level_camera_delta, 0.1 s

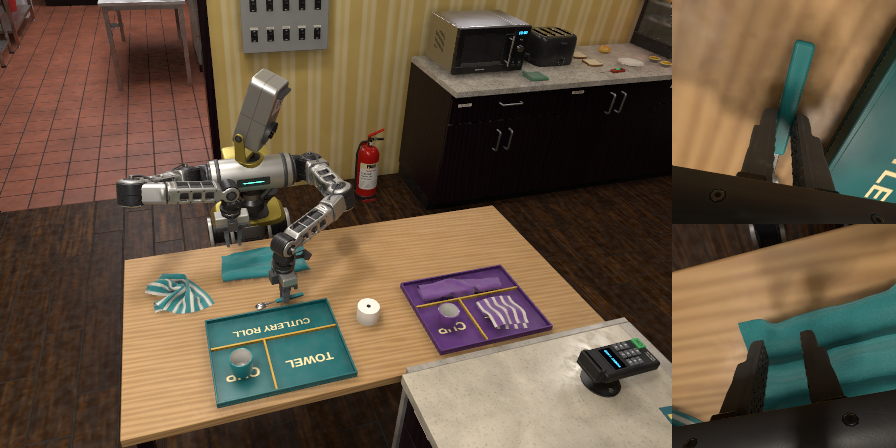R -305 1116 1422, 0 100 0, 96 0 29, 28. L -114 1164 1213, 0 100 0, 42 0 -91, 13. Base. Camera 1178, 2 58 81, 100 -4 0

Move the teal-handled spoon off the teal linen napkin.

L500496501500500500496
